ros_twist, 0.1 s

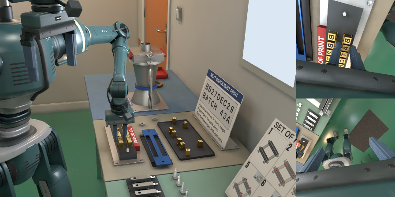R 370 -192 520, 0 0 -100, 0 -100 0, 110. L 209 322 59, 0 1 -100, -77 -64 0, 23. Base. Camera 887 -752 749, -42 82 -38, 89 46 0

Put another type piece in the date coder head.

right_twist: {linear: {x: 0.000, y: 0.000, z: 0.000}, angular: {x: 0.00, y: 0.00, z: 0.00}}
right_gripper: {position: 0.110}
left_twist: {linear: {x: 0.059, y: 0.015, z: 0.019}, angular: {x: -0.01, y: 0.00, z: 0.26}}
left_gripper: {position: 0.023}
cmd_vel: {linear: {x: 0.000, y: 0.000}, angular: {z: 0.00}}
